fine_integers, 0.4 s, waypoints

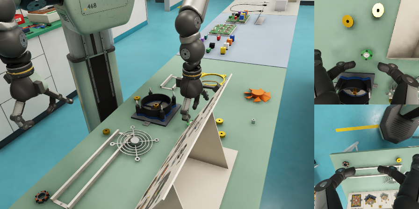R 368 -385 165, -1 0 -100, -41 91 1, 48, tips 0 -34 129, 23 103 129, 0 32 131, -23 99 132. L 540 51 56, -1 -1 -100, 41 -91 1, 48, tips 0 34 129, 23 -102 129, 0 -32 131, -23 -102 129. Base. Camera 1059 -462 573, -68 49 -54, 62 78 -8
36774,-38508,16483,6508,-30660,-56,4807,0,-3388,12925,2303,10251,12899,0,3189,13077,-2303,9899,13234,53970,5088,5556,30590,6638,-141,4829,0,3390,12931,2303,-10203,12934,0,-3209,13088,-2303,-10218,12926,0,0,0

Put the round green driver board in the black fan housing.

36764,-38511,16481,6508,-30663,-50,4877,0,-3417,12886,2303,10316,12943,0,3280,13052,-2303,10316,12820,53907,5449,922,30572,6774,-152,4825,0,3401,12923,2303,-10210,12925,0,-3219,13078,-2303,-10274,12869,13,15,6
